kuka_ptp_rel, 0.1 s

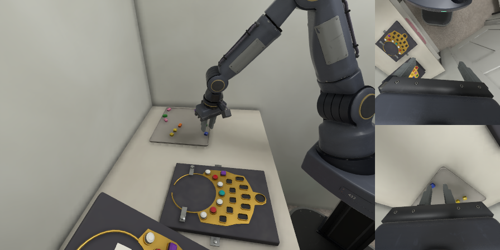R joints 21 18 -36 107 -18 34 59, 278 -559 74, -3 -21 -98, 99 -15 0, 28. L joints -42 24 5 55 -17 115 42, 376 31 467, 0 0 -100, 0 100 0, 110. Torso joints 505. Base. Camera 722 -117 518, -50 -65 -57, -77 64 -5

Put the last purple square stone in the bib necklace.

R: PTP_REL {A1 0.92, A2 1.30, A3 -1.19, A4 -1.96, A5 0.76, A6 0.92, A7 1.97}
